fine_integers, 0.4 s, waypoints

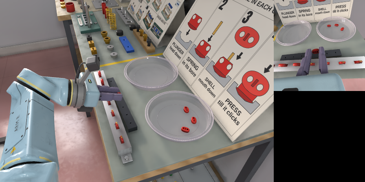R 570 52 68, 93 1 -37, 6 -99 11, 21. Base. Camera 499 -358 445, 22 72 -66, 95 -31 -2
57030,5193,6761,25456,1721,17277,2081,0,0,0

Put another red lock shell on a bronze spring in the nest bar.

54841,6452,6152,23106,458,21026,1724,2,-21,0
